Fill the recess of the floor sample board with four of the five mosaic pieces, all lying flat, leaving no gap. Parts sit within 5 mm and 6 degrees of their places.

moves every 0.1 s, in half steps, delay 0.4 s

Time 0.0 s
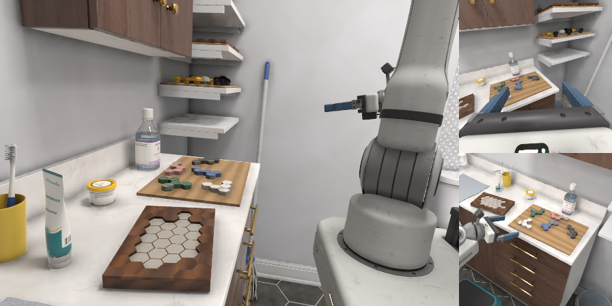C514 R574515462417521552553500585110e585435380

hold
R500504500
R500516500e500518500
R500534500e499536498
R500548500e501546502
R500554500e506546508
R500550500e503544505
R500544500e500544500
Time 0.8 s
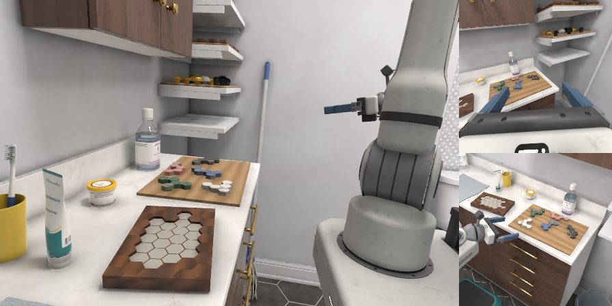C514 R574517462417521552553501585110e585436381

R499542498e499544498
R500544500e500544500
R500538500e498542497
R500524500e493536490
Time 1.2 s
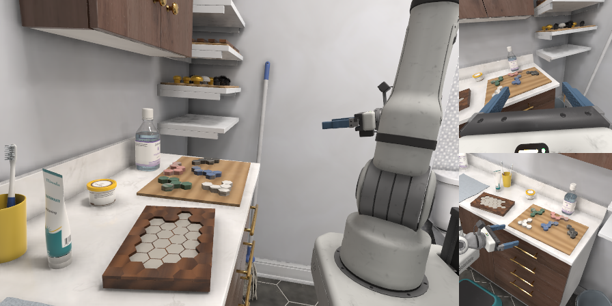C514 R574528462417521552553500585110e586446381

Re494520492
hold
hold
hold
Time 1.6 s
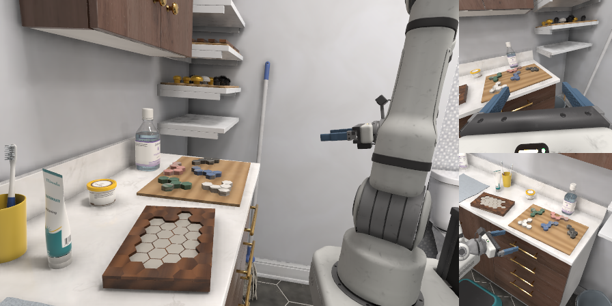C514 R574536462417521552553501585110e586455381

hold
R489504505497504495468
R477508512492506489500
R460510519488510484500
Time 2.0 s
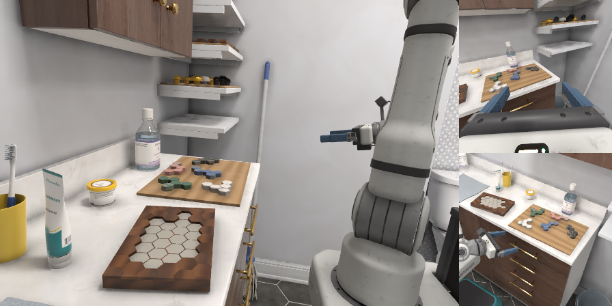C514 R574537462417521552553500585110e585457380

R447514526484514482500
R433518530482518478500
R424520537479520478500
R417520542480522480500
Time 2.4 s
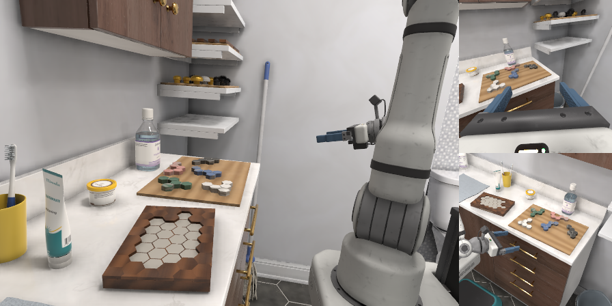C514 R571538464420527553556501583095e582457378

R415522543480524482500
R413522543482526486500
R411522544483528487500
R411520544486530488500
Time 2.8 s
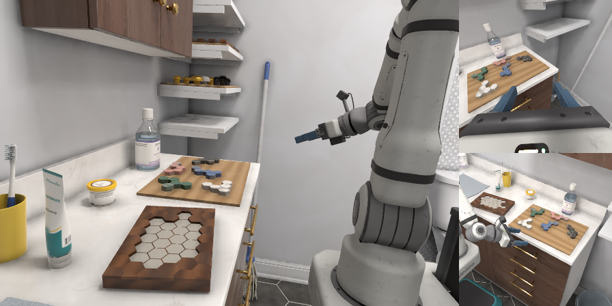C514 R556542471432546558566503575078e576456368

R411520544489530491500
R411520544491532491500
R413522543493532493500
R411518541495534493500
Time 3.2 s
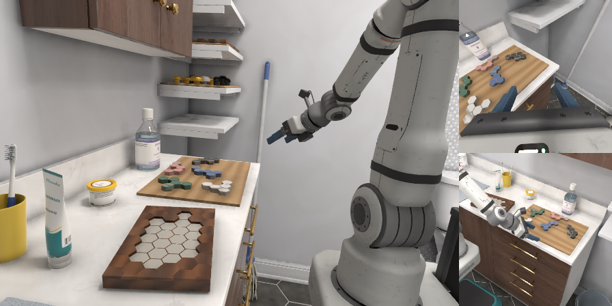C514 R538547480449560562579504561078e577456368

R414514542501534494500
R413514543504534495500
R413514543505536497500
R414514542507536500500
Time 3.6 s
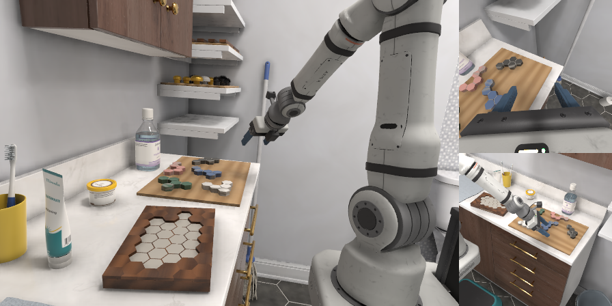C514 R521551488466566567590502544078e572457380

R414514542510534500500
R413514543511532502500
R413516543512532503500
R424520537512526503500
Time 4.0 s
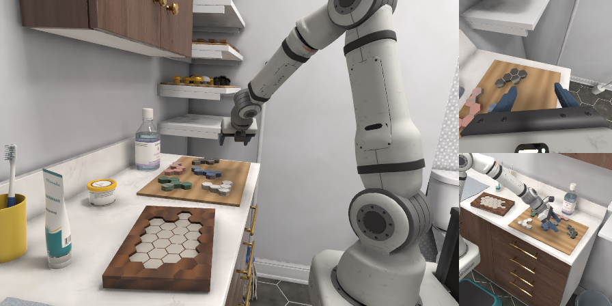C514 R501554497489566574599498516078e558461394

R436522531510520503500
R459524522
R477524512503504500500
R493516505
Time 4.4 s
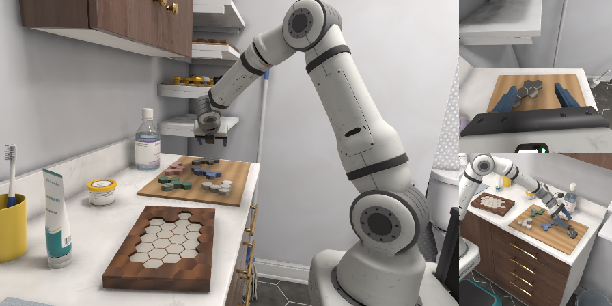C514 R483558506507560579600499492078e539471405

R498508501500500500500
hold
hold
hold
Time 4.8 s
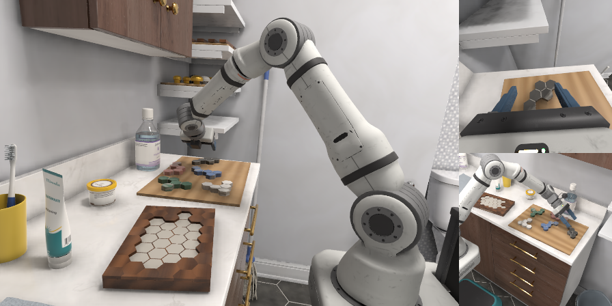C514 R475563510512558581599500485078e528479411

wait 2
R506514505
R513528511
R518536514499498498500
R517534513
R510530507
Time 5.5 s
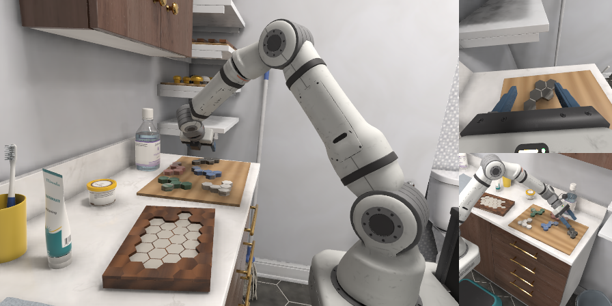C514 R475564510512558581599500485078e528480412

R505526504
R501520502
R501512502
hold
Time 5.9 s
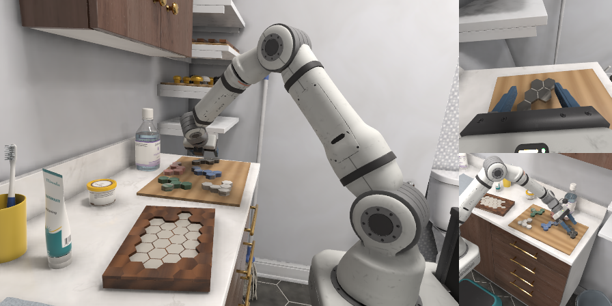C514 R478570512512558580599499486078e528482415

hold
hold
R502500499500500500473
hold
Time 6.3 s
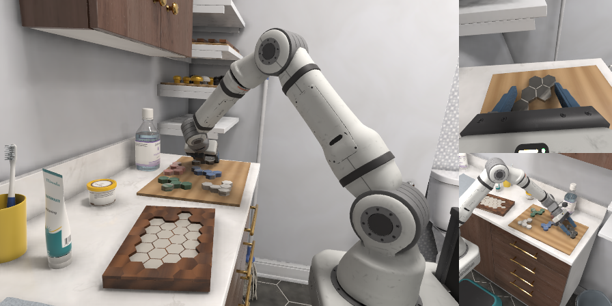C514 R478574513512558580599499486078e526484416

hold
hold
hold
hold
hold
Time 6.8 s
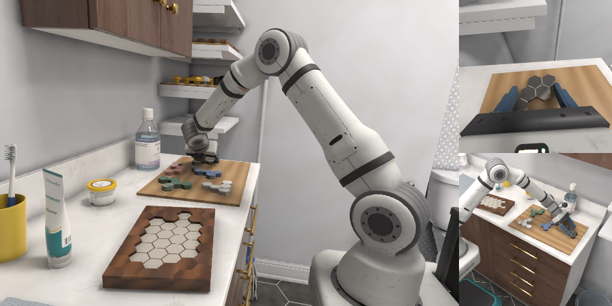C514 R479575513512558580599499486069e526484416

hold
R497480490500494500500
R494462477498486501500
R491456460496476498500
R490468448494466495500
R488478442493462493500
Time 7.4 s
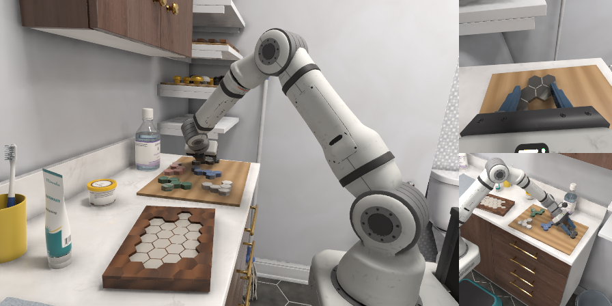C514 R479575513512558580599499486061e526484416

R490482441491462494500
R488486442491462494500
R490490441493462493500
R490492438494462492500
